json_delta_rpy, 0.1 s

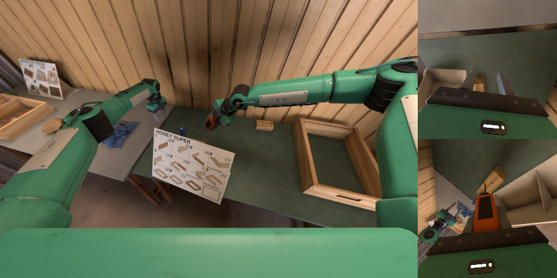R 626 -12 1105, 22 50 -84, -76 -45 -47, 42. L 805 299 985, -1 1 -100, 87 -49 -1, 48. Base. Head 0 50. Camera 135 0 1576, 64 0 -77, 0 -100 0

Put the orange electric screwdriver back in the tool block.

{"right": {"position": {"x": 3.8, "y": 7.9, "z": 1.1}, "rotation": {"roll": -0.4, "pitch": 2.4, "yaw": -3.2}, "grip": 0.29}}
